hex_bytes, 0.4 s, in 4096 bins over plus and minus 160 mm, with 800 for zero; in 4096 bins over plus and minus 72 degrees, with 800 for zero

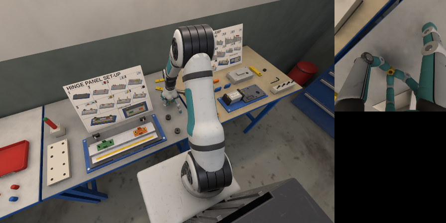R 18 796 620, 0 100 0, -92 0 -38, 14, tips 0 -16 133, 100 -33 139, 9 12 132, -9 12 133, -102 -33 138. Base. Head -23 55. Camera 818, 0 82 57, 100 0 0

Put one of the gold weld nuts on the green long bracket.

939AF055E8027FC9B5FFF8008008007D581281980080080080080080083481481B800800800800800
